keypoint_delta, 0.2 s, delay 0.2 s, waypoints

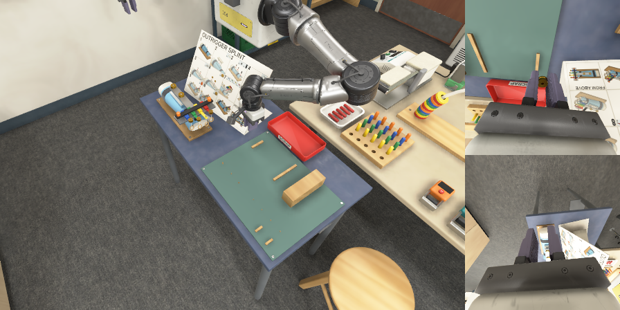R -445 586 1228, 0 100 0, 77 0 64, 20. L 65 789 733, 1 100 0, -53 1 85, 17. Base. Camera 927, 0 80 60, 100 1 0

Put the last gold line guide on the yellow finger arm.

R500500500500499500500499500 L407474525508500487489501514 B499500500
